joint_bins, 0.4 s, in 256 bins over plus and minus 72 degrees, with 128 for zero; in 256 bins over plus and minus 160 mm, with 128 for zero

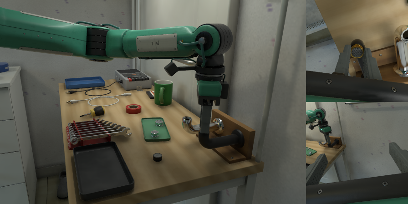R joints 37 22 -15 113 -99 60 -29, 613 -75 321, 40 91 -7, 92 -39 8, 110. L joints 61 64 -56 84 -103 96 -148, 604 526 100, -1 0 -100, -29 96 0, 22. Torso joints 595. Camera 718 -48 354, -38 87 -32, 91 41 1

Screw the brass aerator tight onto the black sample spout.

128 128 128 128 128 128 128 255 128 128 128 128 128 129 127 102 128
